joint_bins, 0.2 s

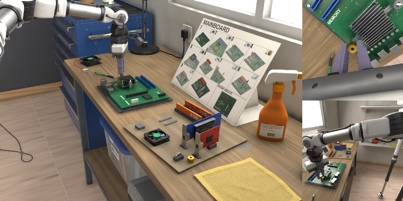R joints -68 102 109 74 -107 -76 -148, 753 347 870, 0 0 -100, -54 -84 0, 17. Torso joints 627. Base. Camera 284 -861 1363, 40 80 -44, 89 -45 -1

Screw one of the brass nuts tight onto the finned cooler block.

128 128 128 128 128 128 164 33 128 128 128 128
